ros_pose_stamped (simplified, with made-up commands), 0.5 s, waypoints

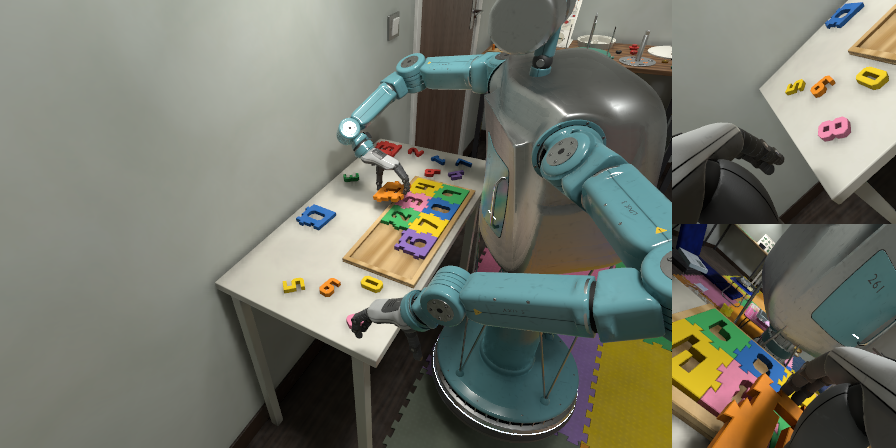R 377 -224 62, -22 13 -97, -81 53 26, 86, tips 15 -7 125, 21 94 126, 4 95 126. L 409 381 104, 0 1 -100, -88 48 0, 96, tips 15 12 123, 21 -106 124, 4 -106 125. Base. Camera 430 874 766, 10 -79 -61, -100 -7 -7
right_pose: {position: {x: 0.3768, y: -0.2239, z: 0.0621}, orientation: {x: 0.470, y: -0.873, z: -0.110, w: 0.068}}
right_gripper: {position: 0.0859}
right_thumb: {thumb_x: 0.0150, thumb_y: -0.0065, thumb_z: 0.1247}
right_index: {index_x: 0.0209, index_y: 0.0938, index_z: 0.1256}
right_middle: {middle_x: 0.0043, middle_y: 0.0949, middle_z: 0.1255}
left_pose: {position: {x: 0.4087, y: 0.3811, z: 0.1043}, orientation: {x: -0.511, y: 0.860, z: 0.002, w: 0.002}}
left_gripper: {position: 0.0960}
left_thumb: {thumb_x: 0.0152, thumb_y: 0.0120, thumb_z: 0.1231}
left_index: {index_x: 0.0212, index_y: -0.1057, index_z: 0.1242}
left_middle: {middle_x: 0.0041, middle_y: -0.1062, middle_z: 0.1253}
base: {forward: 0.0000, left: 0.0000, turn_left: 0.000}

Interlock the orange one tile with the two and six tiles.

right_pose: {position: {x: 0.3914, y: -0.1069, z: 0.0622}, orientation: {x: 0.502, y: -0.864, z: -0.038, w: 0.020}}
right_gripper: {position: 0.0831}
right_thumb: {thumb_x: 0.0152, thumb_y: -0.0047, thumb_z: 0.1251}
right_index: {index_x: 0.0209, index_y: 0.0920, index_z: 0.1258}
right_middle: {middle_x: 0.0043, middle_y: 0.0947, middle_z: 0.1256}
left_pose: {position: {x: 0.4087, y: 0.3810, z: 0.1046}, orientation: {x: -0.511, y: 0.860, z: 0.002, w: 0.002}}
base: {forward: -0.0001, left: -0.0001, turn_left: 0.000}
